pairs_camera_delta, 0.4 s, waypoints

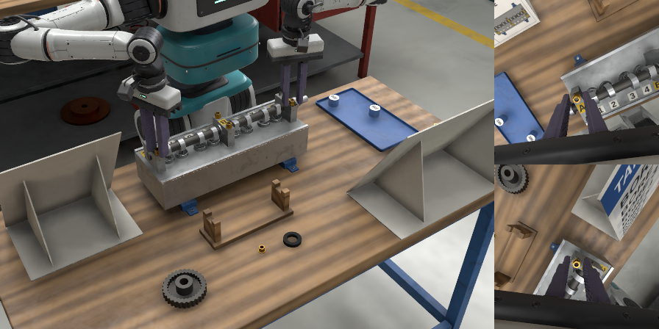R -204 -37 1378, 0 78 62, -82 -36 45, 26. L 115 -167 1540, 0 78 62, -97 16 -20, 26. Base. Camera 995, 0 -78 -62

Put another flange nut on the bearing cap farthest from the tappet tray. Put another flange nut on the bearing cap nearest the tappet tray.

R: position x=+22 y=-10 z=-27 rotation rx=+0.0 ry=-3.6 rz=-2.9 | L: position x=+30 y=-22 z=-8 rotation rx=+0.0 ry=-2.8 rz=-2.3 | base forward=+0 left=+0 turn_left=+0.0
